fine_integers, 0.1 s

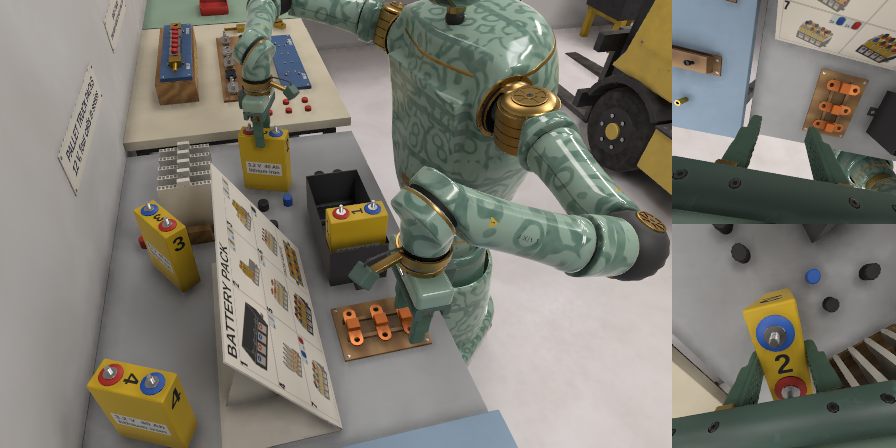R 466 -183 150, 0 0 -100, 52 85 0, 46. L 439 462 217, 1 0 -100, -17 -98 0, 51. Base. Camera 700 791 772, -30 -67 -68, -92 40 1
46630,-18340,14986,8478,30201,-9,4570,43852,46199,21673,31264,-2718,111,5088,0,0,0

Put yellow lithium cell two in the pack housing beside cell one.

46425,-17591,18110,9553,29880,71,3545,43848,46186,21692,31264,-2719,112,5088,7,-2,-3
